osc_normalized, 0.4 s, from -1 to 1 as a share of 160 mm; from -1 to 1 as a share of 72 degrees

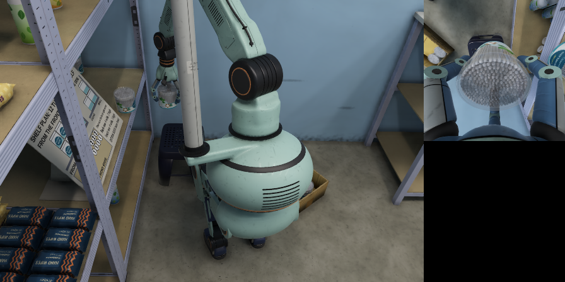R 420 190 546, -2 4 -100, 75 66 1, 77, tips 0 -53 147, 44 25 147, -31 19 146. Base. Camera -818 392 1393, 71 -23 -66, -29 -96 2

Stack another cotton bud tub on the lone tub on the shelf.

[-0.052, 0.560, 0.385, -0.025, -0.018, 0.023, 0.12, 0.000, 0.000, 0.000, 0.000, 0.000, 0.000, 0.000, 0.000, 0.000, 0.000, 0.000, 0.000]
